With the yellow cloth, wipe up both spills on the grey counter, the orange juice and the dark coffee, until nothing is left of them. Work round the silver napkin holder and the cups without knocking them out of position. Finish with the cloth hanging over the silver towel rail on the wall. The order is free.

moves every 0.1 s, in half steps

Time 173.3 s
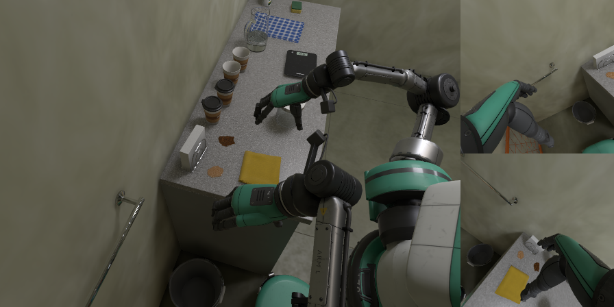C554 R543651386500600499402500519096t515488623i521606624m504606625r487607622l472604602e646632399 L519634310500600500598500480096t515512623i521394624m504394625r487393622l472396602e532606222

hold
R501512506t500506501i500494501m500494500r500494500l500496502 L500504487
R502532517t500511501i500489501m500488500r500488500l500491504 L499510466
R501558528t500511501i500488501m500488500r500488500 L498516438
R500580538t500512500i500488500m500488500r500488500 L498522415
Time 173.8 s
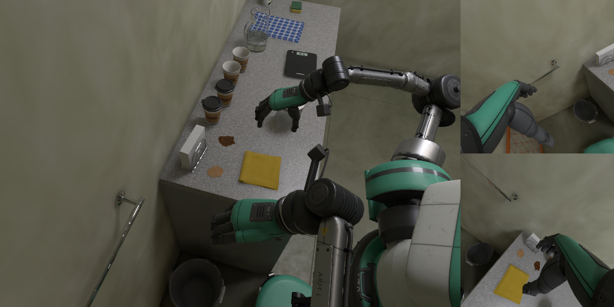C554 R543657389500600499402500519083t515498624i521595626m504596625r488596622l472597606e649631397 L519636304500600500598500480096t515512623i521394624m504394625r487393622l472396602e532608216

R501592544t500512500i500489500m500488500r500488500l501495503 L498526402
R503596548t500512500i500489500m500488500r500488500l501491503 L496528401e515534403
R503596548t500513500i500489500m500488500r500488500l501486503 L496526401e523536402
R502596550503502500500t500511500i500488500m500488500r500488500l500484501 L498526402e529542404
R502594550t500510500i500488500m500488500r500488500l500488500 L498526402e537546407
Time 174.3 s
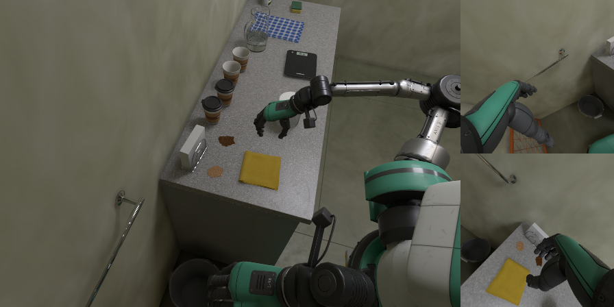C554 R543684402500600499402501520044t515517624i521576626m504576625r488576622l473579609e652630395 L518643277500600501598500480096t515512623i521394624m504394625r487393622l472396602e536617191

R503596548t500509500i500494500m500495500r500495500l500490500 L497528404e546548409
R502596542t500502500i500495500m500495500r500496500l500495500 L496526401
R502596537t500503500r500498500l500497500 L496526401
R502596530t500504499i500496499 L498524415
R502594524t502521495i500489497m500494498 L499518436
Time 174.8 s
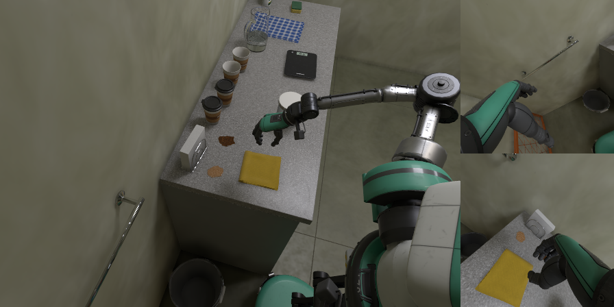C554 R543706411500600499402500520031t515523624i521569625m504570625r488570622l473572609e647632398 L518650255500600501598500480096t515512623i521394624m504394625r487393622l472396602e551631169

R501596516t500504499i500498499m500499499 L498510463
R500596510t500497501i500503501m500501500 L498504486
R499594504
R500592503
R501580498503498500500
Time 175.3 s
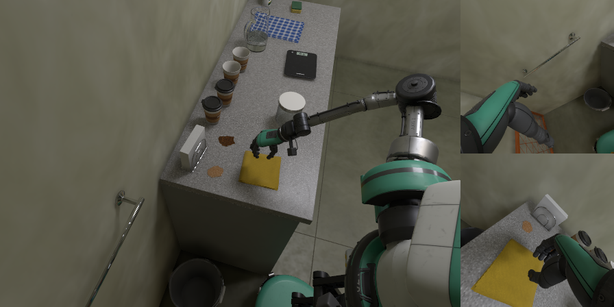C554 R543730414500600499402500520028t515525624i521569625m504569625r488570622l473572609e639637403 L518651250500600500598500480096t515512623i521394624m504394625r487393622l472396602e555634166

R501560498
R501534498
hold
R500502500
hold
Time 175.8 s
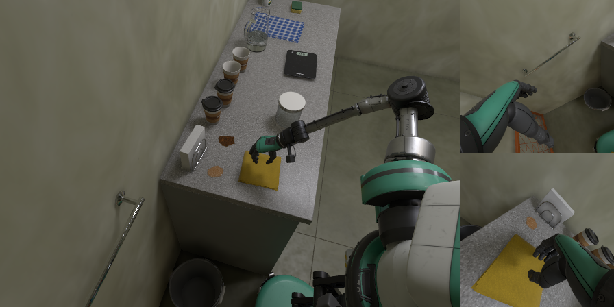C554 R544739414500600500402500519029t515525624i521569626m504569625r488570622l473572609e636641405 L518651250500600500598500480096t515512623i521394624m504394625r487393622l472396602e555634166

hold
hold
R500498500
hold
R500496500
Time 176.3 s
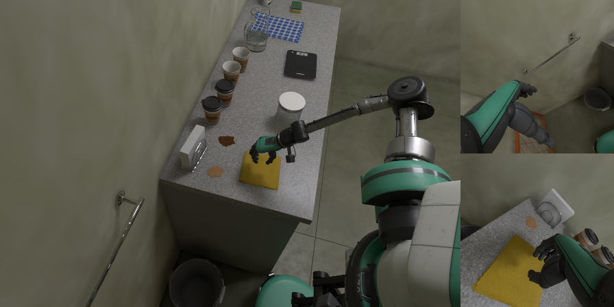C554 R544739414500600500402500519029t515525624i521569626m504569625r488570622l473572609e636641405 L518651250500600500598500480096t515512623i521394624m504394625r487393622l472396602e554634166

hold
hold
hold
R500504500
R499518502
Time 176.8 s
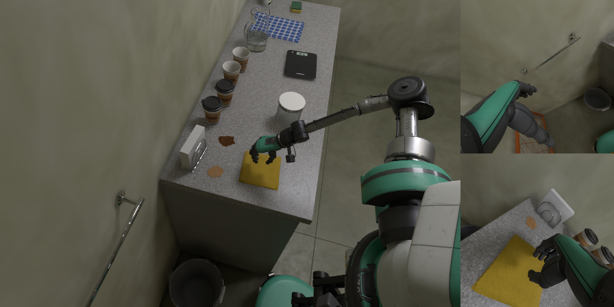C554 R543739414500600500402500520029t515525624i521569626m504569625r488570622l473572609e636641405 L518651250500600500598500480096t515512623i521394624m504394625r487393622l472396602e554634166

R499534502
R497542500
R499542502
R497540500499500502500
R499538502
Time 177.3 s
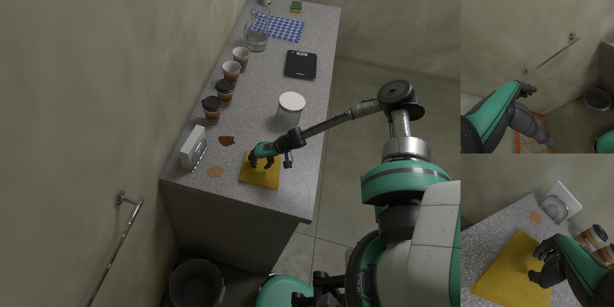C554 R543749414500600500402500520029t515525624i521569626m504569625r488570622l473572609e632645407 L518651250500600500598500480096t515512623i521394624m504394625r487393622l472396602e555634166

R500526500
R500514500
R500506500
R500508500
Ri500501500
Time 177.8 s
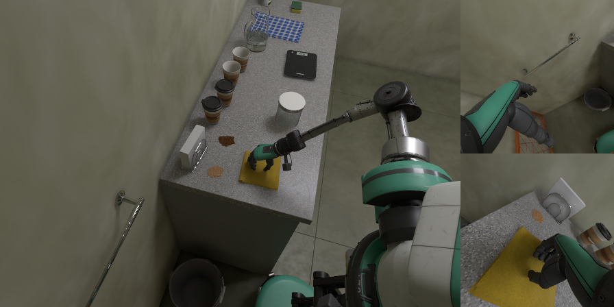C554 R543752414499600500402499520029t515524624i521568625m504569625r488570622l473572609e630647407 L518651250500600500598500480096t515512623i521394624m504394625r487393622l472396602e554634166

R502506501
hold
Rt500499500
hold
hold
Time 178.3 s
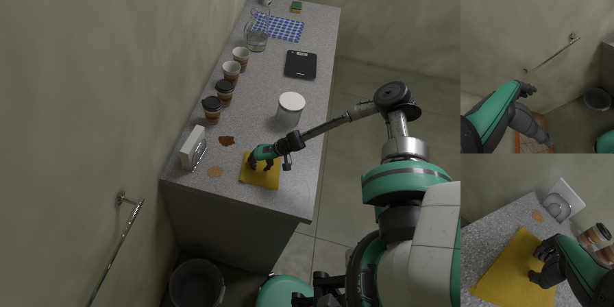C554 R543752414499600500402499520029t515524624i521569625m504569625r488570622l473572609e630647407 L518651250500600500598500480096t515512623i521394624m504394625r487393622l472396602e555634166

R499506504498500499500i501502500
R492506514500498497500m500500501
R482506526
R471506541501496498500i500502501
R463506550500494500500
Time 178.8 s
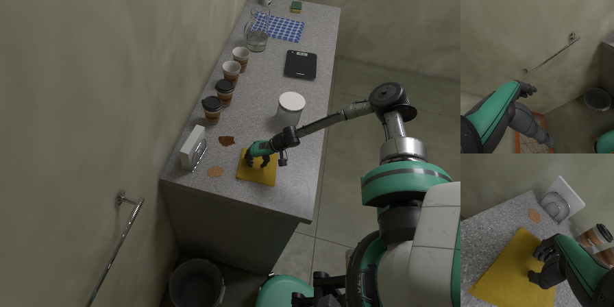C554 R539752419500600500402500518029t515524624i521568625m504568625r488570622l473572609e627649408 L518651250500600500598500480096t515512623i521394624m504394625r487393622l472396602e555634166

R463508555500494500500i500503501m500502501
R463508555501494498500t500501501
R463508555501494498500
R461508553501494498500m499503501
R461508553500494500500t499501500
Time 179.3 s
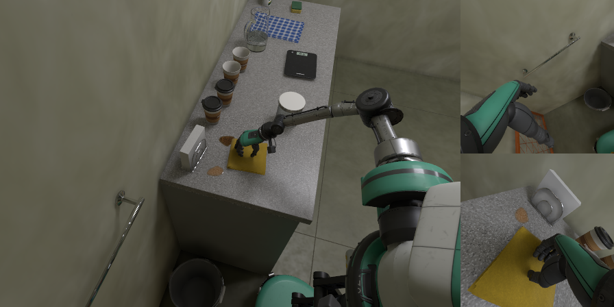C554 R529752432501600500401501513029t516524625i521569625m504569626r488570622l473572609e619655409 L518651249500600500598500480096t515512623i521394624m504394625r487393622l472396602e555634166

R461508553500494500500i500503501
R461508553500492500500m500502500
R461508550m500502500
R461508550501494498500t498499499i500503500
R459508546501494498500
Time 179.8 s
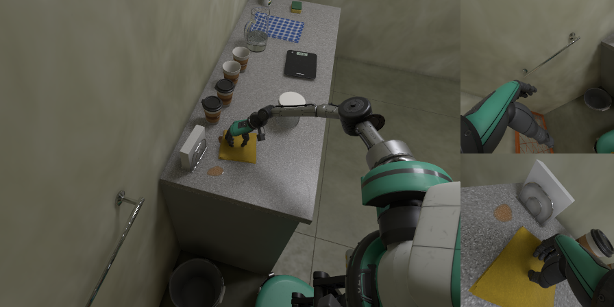C554 R520752443500600500400500508029t515525625i521569626m504570625r488570622l473572609e607664407 L518651250500600500598500480096t515512623i521394624m504394625r487393622l472396602e555634166

R453508524
R451508497
R465508467
R487508452t501502500i500502501m500501501r500498500l500498500
R519508459t502509499i500497500m500498500r500495500l500495500
